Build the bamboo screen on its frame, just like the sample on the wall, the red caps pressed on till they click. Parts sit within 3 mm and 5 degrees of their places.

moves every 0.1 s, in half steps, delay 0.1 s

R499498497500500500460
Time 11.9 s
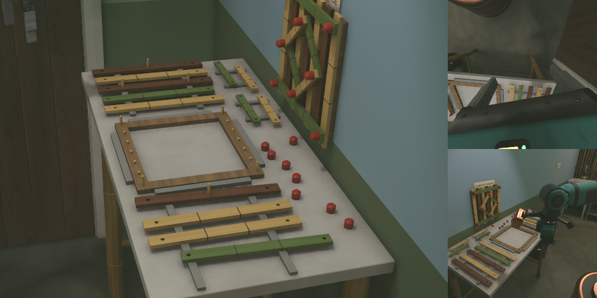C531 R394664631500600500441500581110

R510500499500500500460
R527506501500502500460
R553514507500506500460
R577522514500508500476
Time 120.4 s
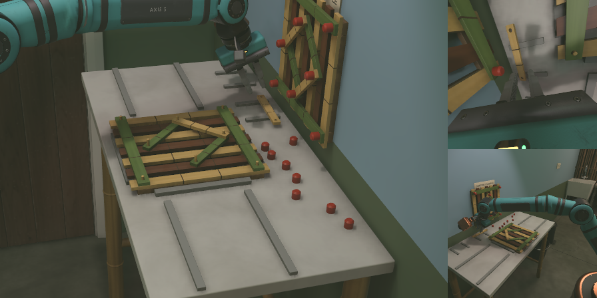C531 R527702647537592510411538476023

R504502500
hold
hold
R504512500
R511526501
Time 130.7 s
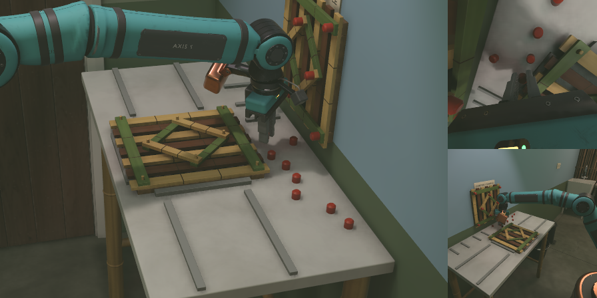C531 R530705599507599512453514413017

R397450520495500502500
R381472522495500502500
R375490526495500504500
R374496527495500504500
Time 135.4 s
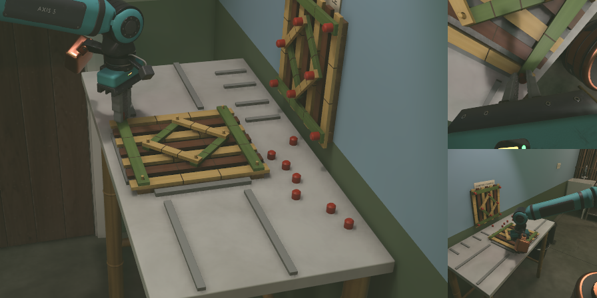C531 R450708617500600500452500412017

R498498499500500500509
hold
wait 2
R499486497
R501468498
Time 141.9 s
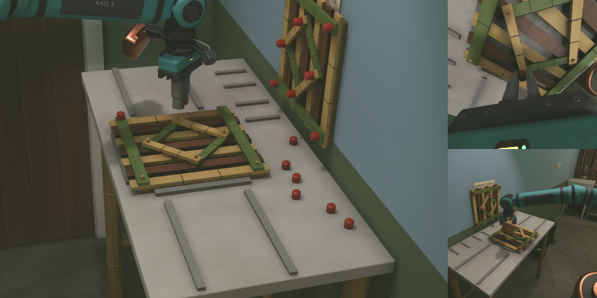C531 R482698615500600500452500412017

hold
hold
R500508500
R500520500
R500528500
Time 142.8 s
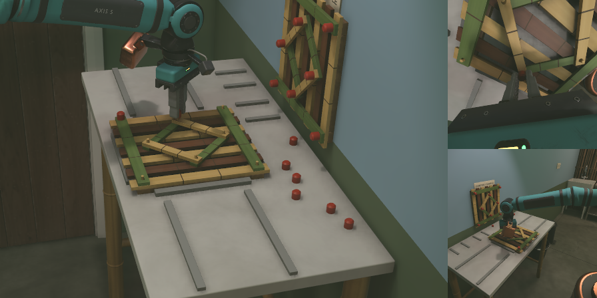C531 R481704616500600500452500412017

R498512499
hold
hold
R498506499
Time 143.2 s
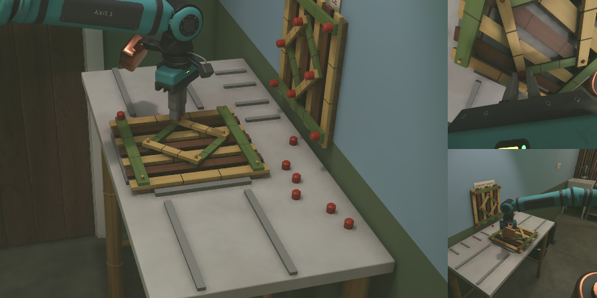C531 R481705616500600500452500412017

R498500499
hold
hold
hold
R498496499
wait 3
R498496499500500500510
hold
hold
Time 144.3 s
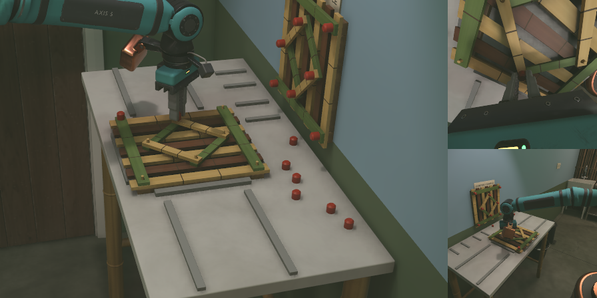C531 R481705616500600500452500412020

R498498499
R498492499
R498478499
R508460493501500498500
R529450482504500498500
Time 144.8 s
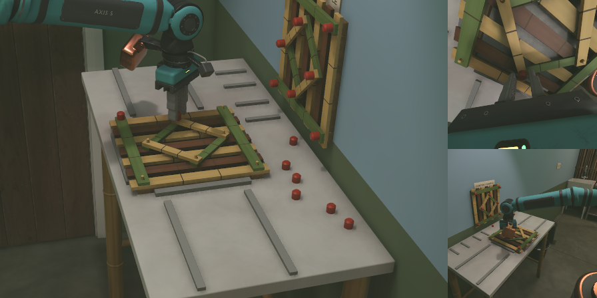C531 R481704616500600500452500412027

R556452465505500498500
R581466450506500497500
R599482439506500497500
R606492434507500495500
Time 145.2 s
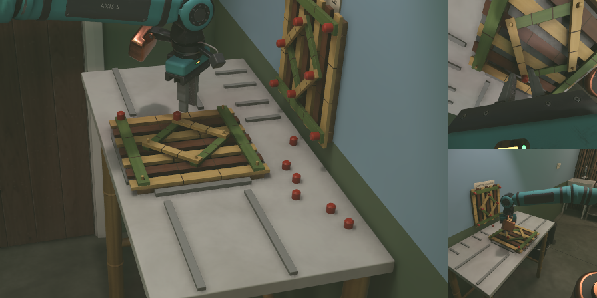C531 R489697611501600503452503412027

R609496433508500493500
R609498433508500493500
R609496433508500493500
R609498433507500495500
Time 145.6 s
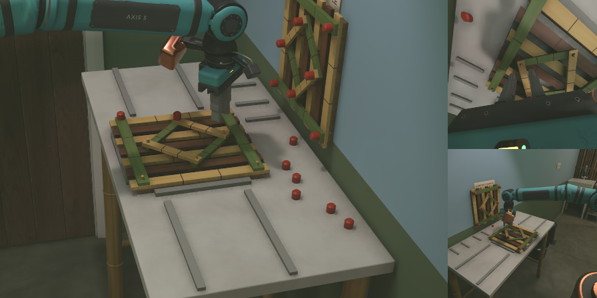C531 R507696600503600507453508412027

R609498433507500495500
R607504432
R600510437
R583522451
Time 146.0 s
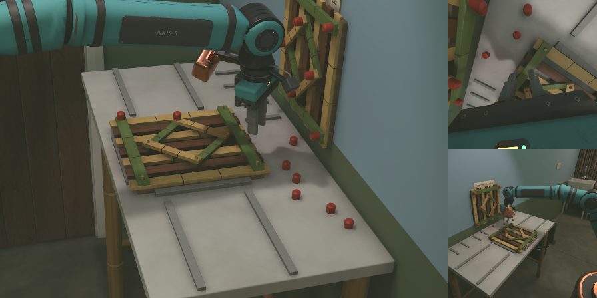C531 R526696588506599512453513413027

R563528467
R538528482
R518520492
hold
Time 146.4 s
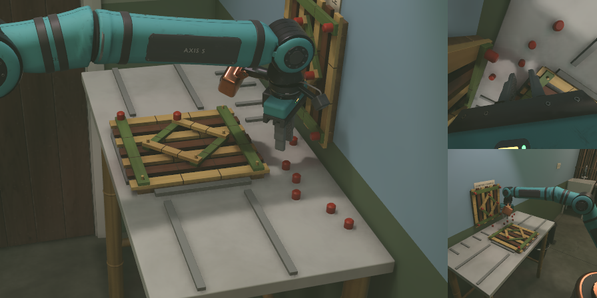C531 R539701581506599512453513413027

R498502499501500498500
hold
hold
hold
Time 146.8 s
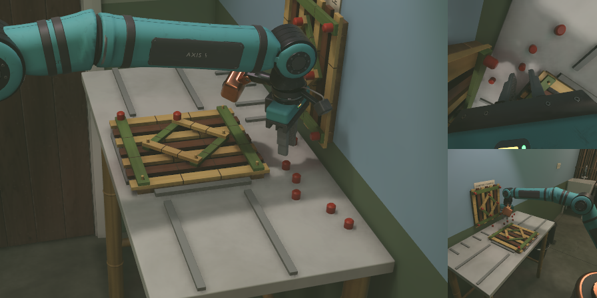C531 R540702581506599512453514413027

R498514503
R500530504
R501544507
R502546508
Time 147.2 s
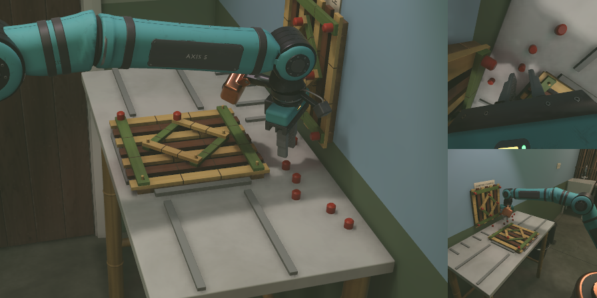C531 R540705581506599512453514413027

R501540507
R500534504
R499520502
hold
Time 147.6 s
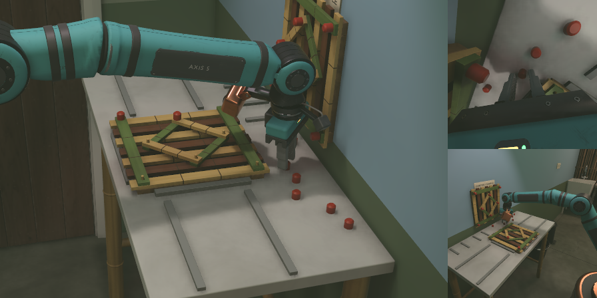C531 R540712582506599512453514413027

hold
hold
R497496501500502500473
hold
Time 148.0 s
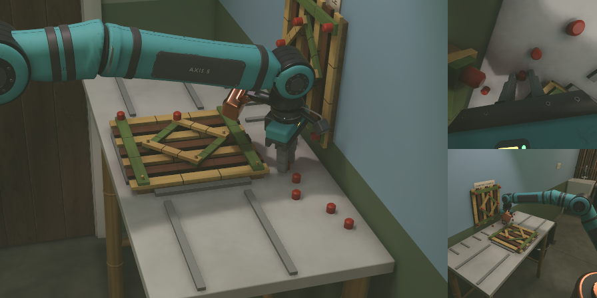C531 R540714582507599512453514413027

hold
hold
R498494499
R497480498
R496460495
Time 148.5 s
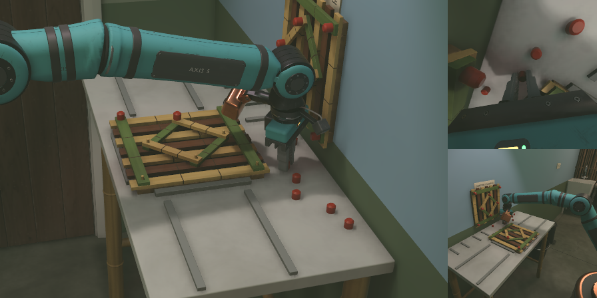C531 R540714582506599512452514413016

R493432492
R488414493
R462414511
R435428534498500499500
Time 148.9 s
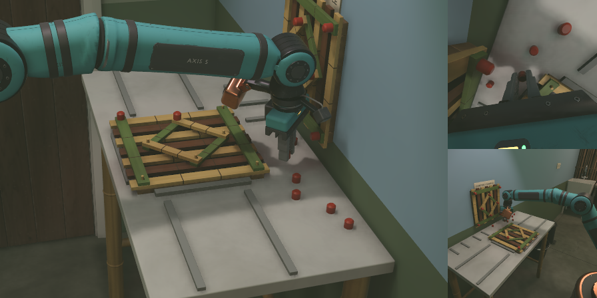C531 R540705581507599512452514413016

R409452554495500502500
R397474564492498502500
R393492568489500507500
R393502568486500508500
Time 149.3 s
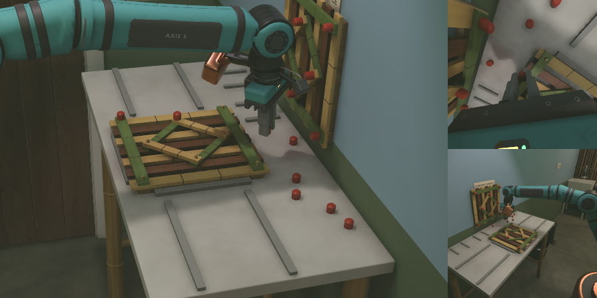C531 R527695589506599510452512413016

R404506560485500510500
R422510548487500506500
R447514532492500507500
R467512518
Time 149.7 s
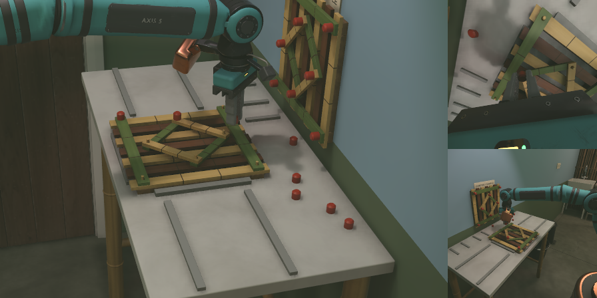C531 R511697599502600502452502412016

R483510509
hold
hold
hold
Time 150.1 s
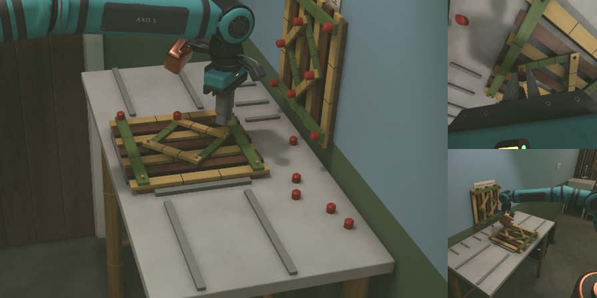C531 R507699602500600500452500412016

R500510500
R501520498
R501528498
R498524499
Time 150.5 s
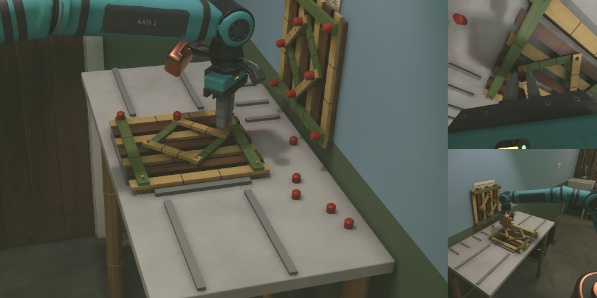C531 R507701602500600500452500412016

R498520499
R497516501
R498514499
R498512499
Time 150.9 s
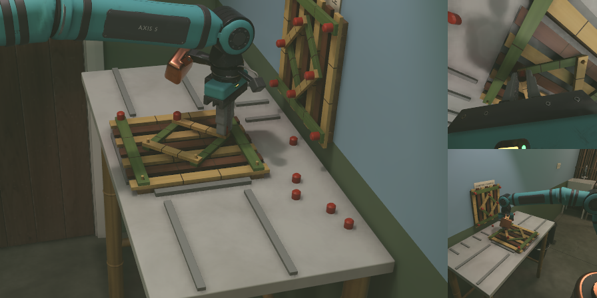C531 R507705602500600500452500412016

hold
hold
R498506499
R498500499
hold
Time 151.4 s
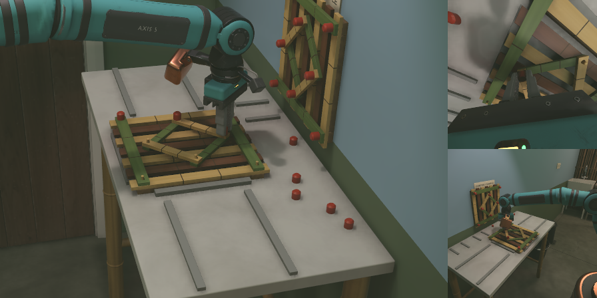C531 R507705602500600500452500412016

hold
hold
R498496499
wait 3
R498496499500500500510
hold
hold
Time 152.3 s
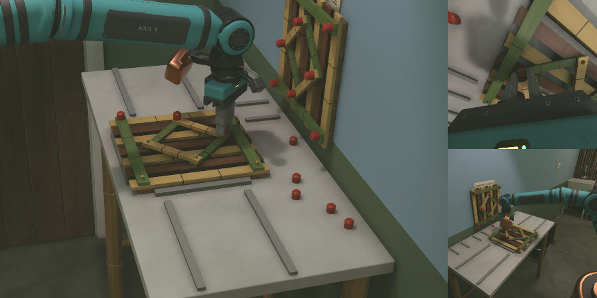C531 R507705602500600500452500412027

hold
R497492501
R497476501
R505460491
R521448471
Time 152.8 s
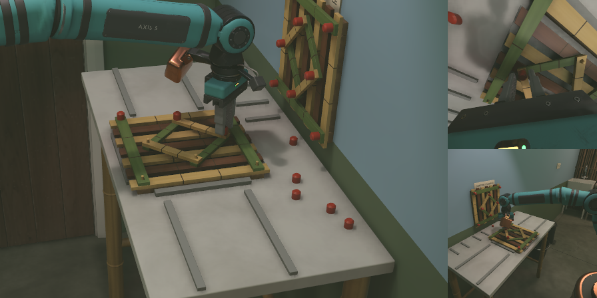C531 R507703602500600500452500412026

R542452446
R561466422
R571482407
R579492398
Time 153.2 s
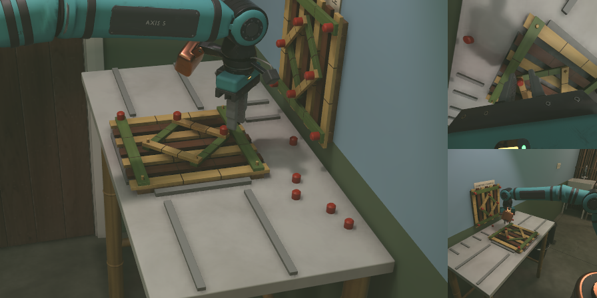C531 R515696592500600500452500412026

R580496396
R580498396
R579498398
R579504398
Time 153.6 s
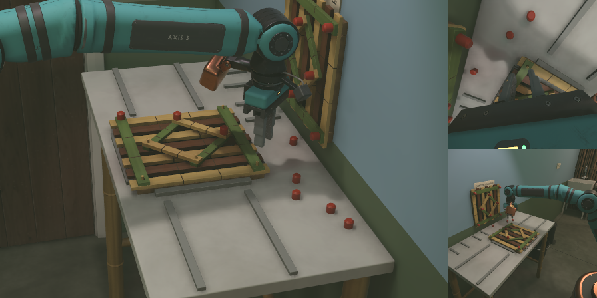C531 R528696574499600501452500412026

R575510405
R562520420
R545524441
R525526464
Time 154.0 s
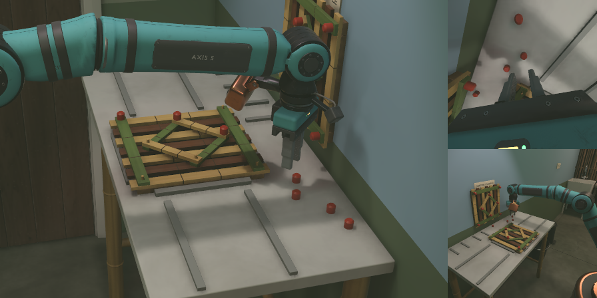C531 R541699559499600501452500412026

R512520484
R503510495
hold
R498498499
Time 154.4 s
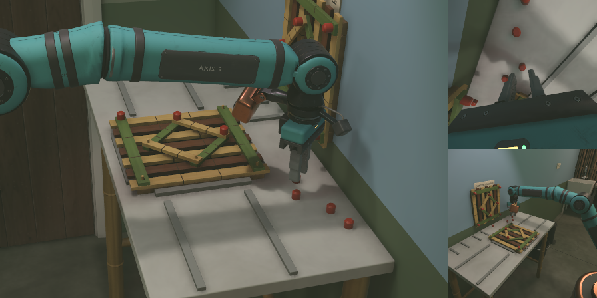C531 R544702555500600500452500412026

hold
hold
R497512501499500497500
R497528501
R497544501
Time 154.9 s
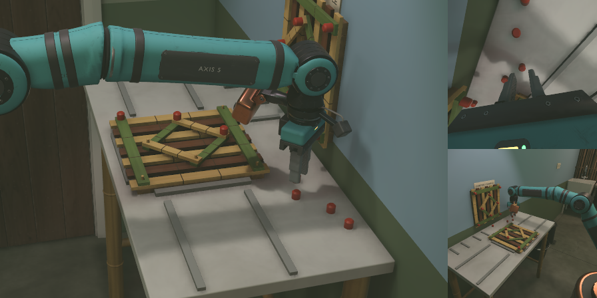C531 R544703555500600500452500412026

R497548501
R497542501
R497534501
R498518499500500500500
